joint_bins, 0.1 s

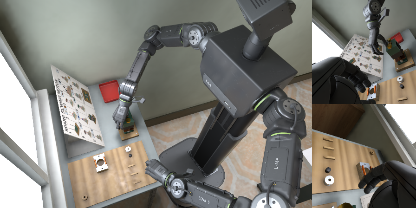R joints 10 56 -42 107 47 -39 3, 430 -236 154, 0 0 -100, 81 59 0, 38, tips 8 11 104, 20 62 105, 5 62 105, -8 34 55, -18 33 50. L joints 92 43 -133 107 25 6 48, 442 64 256, 7 -28 -96, -24 92 -29, 19, tips 12 -24 104, 20 -55 105, 5 -55 105, -8 -34 56, -18 -33 50. Torso joints 941. Base. Camera 661 303 1220, -34 -44 -83, -85 52 8

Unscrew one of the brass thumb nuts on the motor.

122 129 131 134 120 127 136 97 129 129 128 128 128 128 128 128 128 128 128 128 128 128 128 128 128 128 129 128 127 128 61 128 128 128 128 128 128 128 128 128 128 128 128 128 128 128 128 128 128 128
